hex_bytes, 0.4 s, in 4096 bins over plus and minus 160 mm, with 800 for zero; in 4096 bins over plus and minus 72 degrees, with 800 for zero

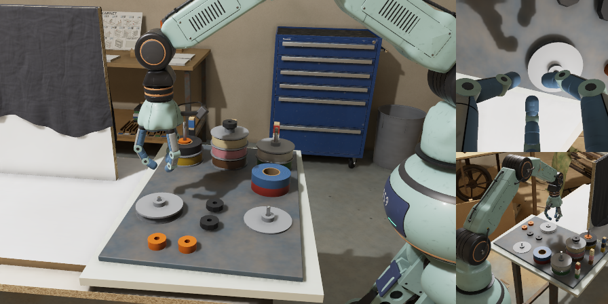R -138 391 816, 1 100 0, -37 1 -93, 29, tips 0 -24 145, 19 11 144, -18 11 145. Base. Camera 554, 1 41 91, 100 -2 0

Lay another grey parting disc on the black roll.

8899D9900800800800BE78007E281C83A82D81E7B482D81F800800800
